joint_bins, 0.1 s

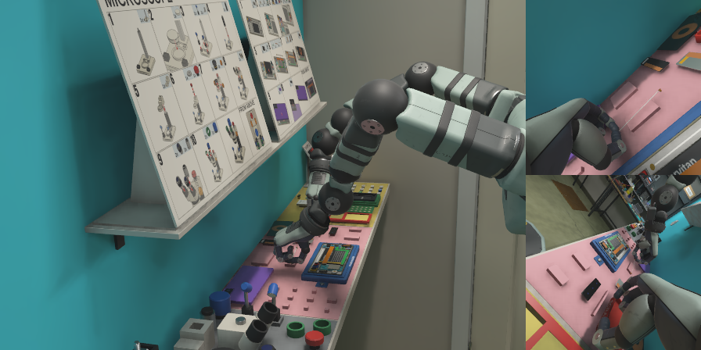R joints 111 34 43 79 21 -45 -116, 545 -173 30, 3 1 -100, -1 100 1, 22, tips 13 15 91, 14 63 92, 5 36 62, -8 34 55. L joints 118 10 41 102 39 22 4, 561 70 14, 6 -11 -99, -100 -8 -5, 0, tips 14 -33 89, 16 -43 92, 5 -37 55, -9 -36 48. Torso joints 670. Base. Camera 210 1266 591, 31 -91 -28, -95 -31 -5

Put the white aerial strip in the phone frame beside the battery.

128 128 128 128 128 128 128 68 128 128 128 128 128 128 128 128 128 128 128 128 127 128 128 127 127 129 128 1 128 128 128 128 128 128 128 128 128 128 128 128 128 128 128 128
